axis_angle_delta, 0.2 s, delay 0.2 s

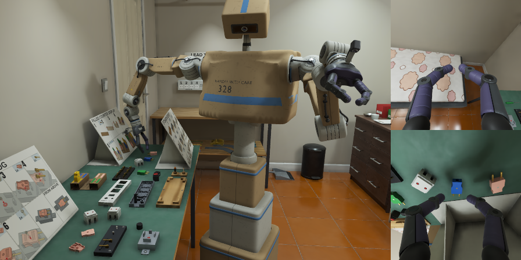R 15 -599 69, -8 30 -95, -97 -24 0, 43, tips 0 -30 146, 0 30 146. L 544 446 493, 86 27 -44, 40 -89 22, 11, tips 0 14 146, 0 -14 146. Base. Camera 1310 463 587, -85 -47 -24, -49 87 0

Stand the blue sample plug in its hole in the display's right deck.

right position: -0.6 1.3 -3.6; rotation: -0.15 -0.55 -0.82 0.6; gripper: 4.4; thumb: 0.0 0.0 0.0; index: 0.0 0.0 0.0
left position: 0.0 0.0 0.0; rotation: -1.00 -0.01 -0.02 0.1; gripper: 1.1; thumb: 0.0 0.0 0.0; index: 0.0 0.0 0.0
